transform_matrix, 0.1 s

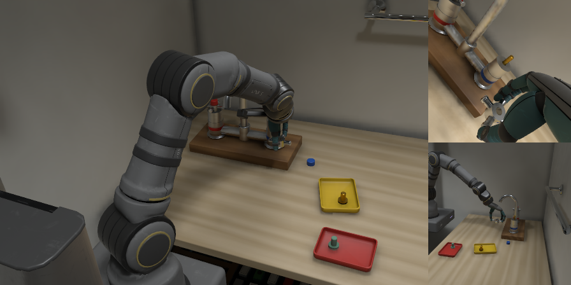R 557 -77 119, -1 0 -100, 99 15 0, 48, tips 13 10 105, 18 66 106, 3 75 105. Base. Camera -385 -404 763, 74 40 -54, 43 -90 -8
matrix: -0.147 0.989 -0.006 0.557 0.989 0.147 0.003 -0.077 0.004 -0.005 -1.000 0.119; gripper: 0.048; thumb: 0.013 0.010 0.105; index: 0.018 0.066 0.106; middle: 0.003 0.075 0.105
base: 0.000 0.000 0.000

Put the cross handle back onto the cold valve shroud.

matrix: -0.145 0.989 -0.004 0.613 0.989 0.145 0.001 -0.049 0.002 -0.004 -1.000 0.162; gripper: 0.033; thumb: 0.013 0.021 0.104; middle: 0.004 0.065 0.104
